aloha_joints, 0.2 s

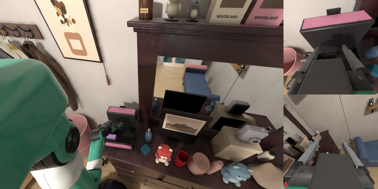R joints 0 -29 135 -1 -32 34, 353 -200 379, 96 0 -27, -15 -84 -52, 80. L joints 94 -19 114 20 -48 -27, 36 547 222, 20 74 -65, 96 -26 0, 80. Torso joints 632. Base. Head 86 43. Camera 206 83 938, 5 73 -68, 100 -7 0
[1.646, -0.334, 1.984, 0.351, -0.841, -0.466, 1.00, -0.004, -0.500, 2.362, -0.012, -0.566, 0.587, 1.00, 0.632, 0.000, 0.000, 0.000, 1.500, 0.749]

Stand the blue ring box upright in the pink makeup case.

[1.563, -0.341, 1.977, 0.320, -0.835, -0.426, 1.00, -0.004, -0.500, 2.362, -0.012, -0.566, 0.586, 1.00, 0.632, 0.000, 0.000, 0.000, 1.500, 0.750]
